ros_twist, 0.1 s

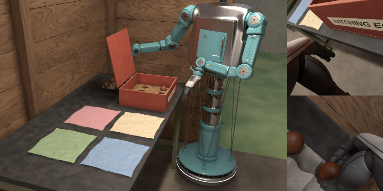R 211 -722 852, 0 0 -100, 34 -94 0, 37, tips 15 19 124, 21 71 125, 4 70 125. L 270 -30 863, -10 0 -99, -99 0 10, 96, tips 15 12 123, 21 -106 124, 4 -106 125. Base. Camera 1791 937 1618, -68 -62 -39, -68 74 1

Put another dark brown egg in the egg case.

right_twist: {linear: {x: 0.002, y: 0.006, z: 0.114}, angular: {x: 0.00, y: 0.00, z: 0.00}}
right_gripper: {position: 0.022}
right_thumb: {thumb_x: 0.000, thumb_y: 0.000, thumb_z: 0.000}
right_index: {index_x: 0.000, index_y: 0.000, index_z: 0.000}
right_middle: {middle_x: 0.000, middle_y: 0.000, middle_z: 0.000}
left_twist: {linear: {x: 0.000, y: 0.000, z: 0.000}, angular: {x: 0.00, y: 0.00, z: 0.00}}
left_gripper: {position: 0.096}
left_thumb: {thumb_x: 0.000, thumb_y: 0.000, thumb_z: 0.000}
left_index: {index_x: 0.000, index_y: 0.000, index_z: 0.000}
left_middle: {middle_x: 0.000, middle_y: 0.000, middle_z: 0.000}
cmd_vel: {linear: {x: 0.000, y: 0.000}, angular: {z: 0.00}}
